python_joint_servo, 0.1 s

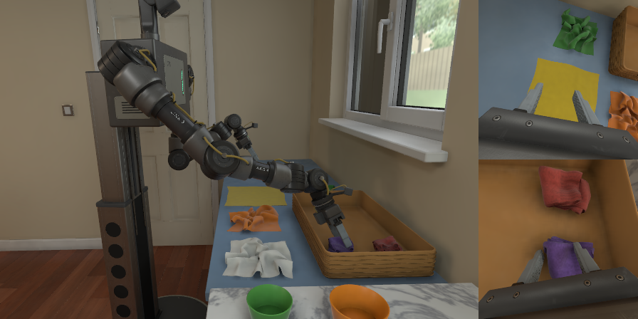R joints 41 4 -37 45 -4 -60 22, 709 -207 840, 45 -20 -87, 15 -94 30, 58. L joints -8 -7 16 136 10 -96 -20, 403 343 986, 52 7 -85, 14 -99 0, 58. Torso joints 895. Base. Camera 490 -1076 1299, -12 97 -22, 99 11 -2
right.servo_j([0.713, 0.073, -0.643, 0.780, -0.067, -1.047, 0.391])
right.gripper.move(0.058)
left.servo_j([-0.133, -0.114, 0.284, 2.381, 0.182, -1.678, -0.352])
left.gripper.move(0.058)
torso.move(0.895)
base.move(0.000, 0.000, 0.000)

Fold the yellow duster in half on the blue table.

right.servo_j([0.700, 0.085, -0.617, 0.838, -0.086, -1.083, 0.390])
